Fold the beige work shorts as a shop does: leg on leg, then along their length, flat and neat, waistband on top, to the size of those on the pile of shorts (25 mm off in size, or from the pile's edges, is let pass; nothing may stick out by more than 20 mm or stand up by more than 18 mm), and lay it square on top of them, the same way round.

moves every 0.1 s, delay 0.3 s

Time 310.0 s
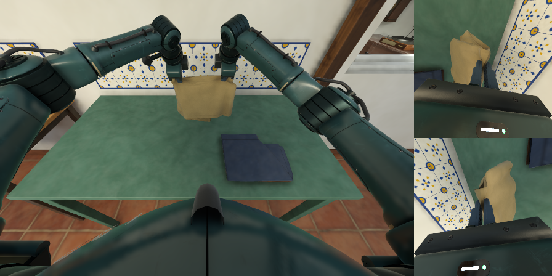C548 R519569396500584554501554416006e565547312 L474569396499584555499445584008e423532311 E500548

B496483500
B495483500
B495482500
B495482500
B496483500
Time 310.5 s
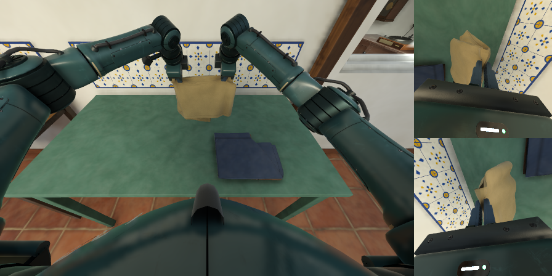C548 R518569396500584554501554416006e565547312 L474569396499584555499445584008e423532311 E500548

B496484500
B496484500
B495483501
B495483501
B496484500
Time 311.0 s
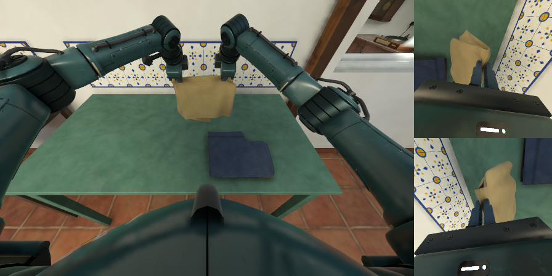C548 R518569396500584554501554416006e565547312 L474569396499584555499445584008e423532311 E500548

B496484500
B496484500
B496485500
B496485500
B496485500
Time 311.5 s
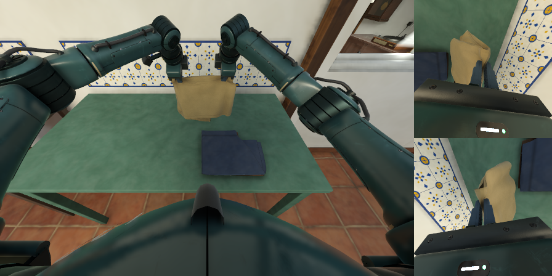C548 R518569396500584554501554416006e564547312 L474569396499584555499445584008e422532311 E500548

B496485500
B496486500
B497486500
B497487500
B497487501
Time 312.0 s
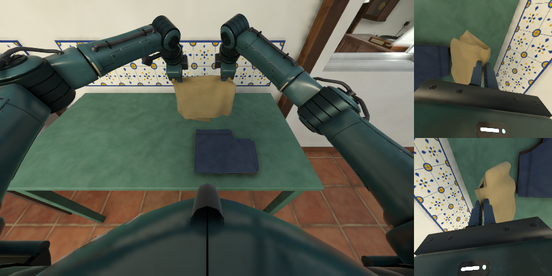C548 R518569396500584554501554416006e565547312 L474569396499584555499445584008e423532311 E500548

B496487501
B496487500
B497488500
B497489500
B497489500
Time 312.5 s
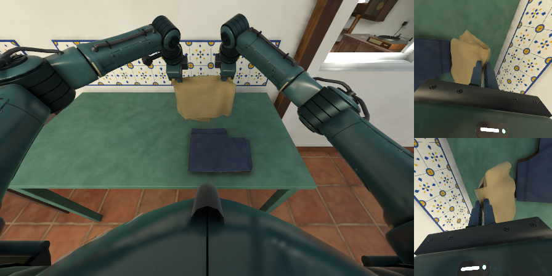C548 R518569396500584554501554416006e565547312 L474569396499584555499445584008e423532311 E500548

B497489500
B497489500
B498490500
B498491500
B498491500
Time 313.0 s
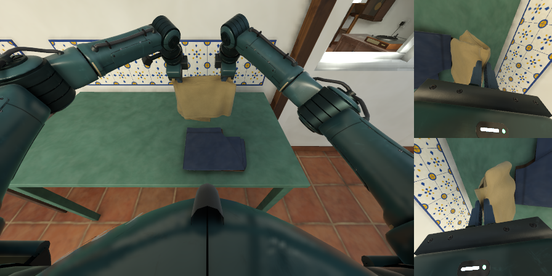C548 R518569396500584554501554416006e565547312 L474569396499584555499445584008e423532311 E500548

B497491500
B498492500
B498493500
B498493500
B498493500
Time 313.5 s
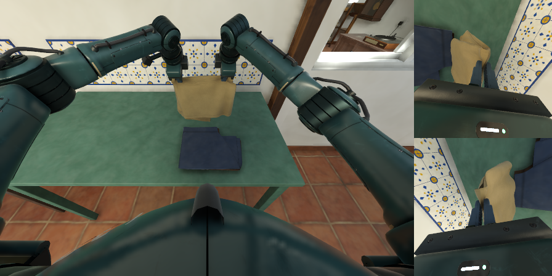C548 R518569396500584554501554416006e565547312 L474569396499584555499445584008e423532311 E500548

B498494500
B499495500
B499495501
B499495501
B499496500
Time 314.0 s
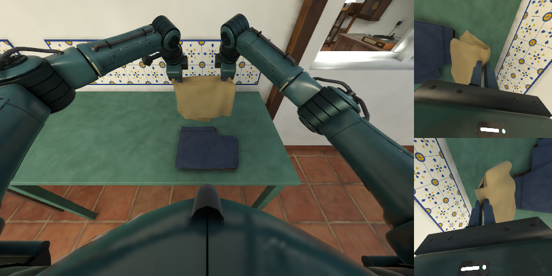C548 R518569396500584554501554416006e565547312 L474569396499584555499445584008e423532311 E500548

B499497499
B499497500
hold
B500498500
hold
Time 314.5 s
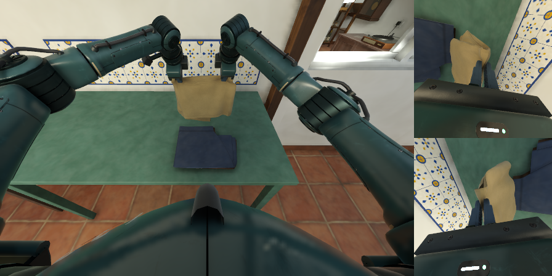C548 R518569396500584554501554416006e565547312 L474569396499584555499445584008e423532311 E500548

hold
hold
hold
hold
hold
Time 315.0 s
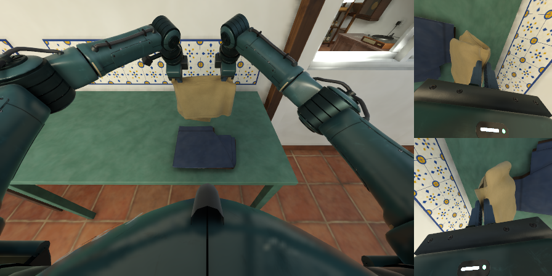C548 R518569396500584554501554416006e565547312 L474569396499584555499445584008e423532311 E500548

hold
hold
hold
hold
R500502501 L500502501
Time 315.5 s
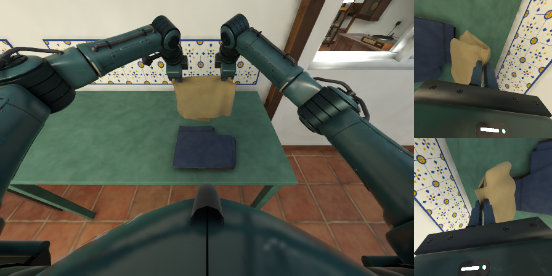C548 R518569396500584554501554416006e565547312 L474569396499584555499445584008e423532311 E500548

R500504503 L500504503
R500507505 L499507505
R500509507 L499508507
R500510507499501500500 L499509508499500500500
R500510507 L499509508
R500510507 L499510507
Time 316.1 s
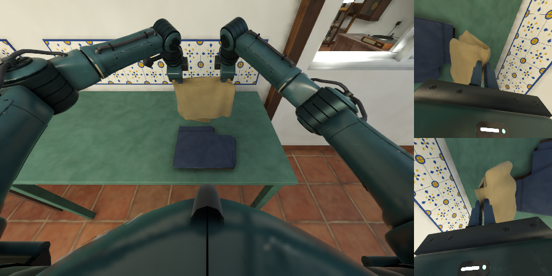C548 R518572398500584554501554416006e564548312 L474572398499584554499446584008e424533311 E500548

R500510506500500500500 L499510506
R500510505 L499510505499501501500
R500511503499500500500 L499510504
R501512501 L500511501499500500500
R501512499 L500511498
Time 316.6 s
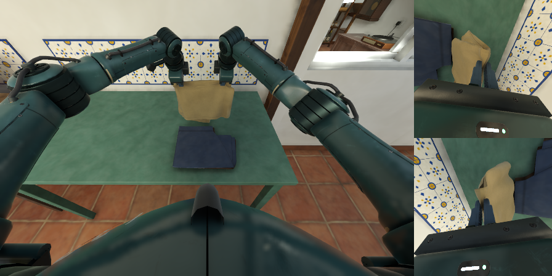C548 R518578402500585553501553415006e560548312 L473577402500585553500447585008e428536312 E500548

R501511496 L500510496
R501510495499501500500 L499510495499500500500
R500509493 L500509493
R500509491499500500500 L499508491
R501507489 L499507489
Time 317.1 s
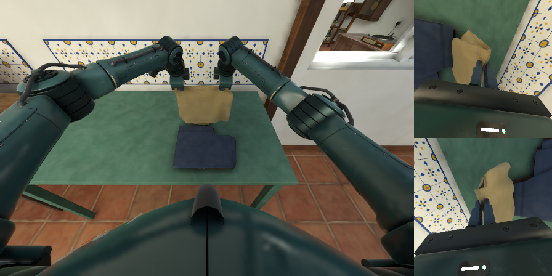C548 R518584401500586552500552414006e561552312 L473583401500586552499448586008e428539312 E500548

R501506489 L500507489
R501507489 L500507489499500501500
R500506489499500500500 L500506489
R501506489 L500506488
R500505488 L500505488
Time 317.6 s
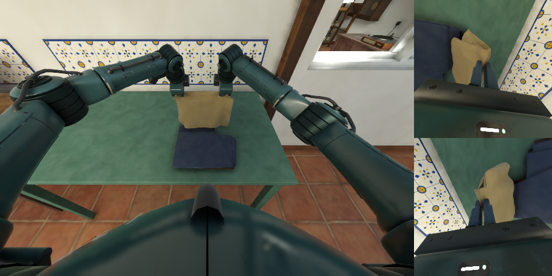C548 R518588396499586551500551414006e565556311 L473587396500586551499449586008e423541311 E500548

R500504488 L500505488e491500497
R500504488 L500504488e491499497
R500504488501500499500 L500504488e490499496
R501504488 L500503488501501500500
R500503488501501500500 L500503488
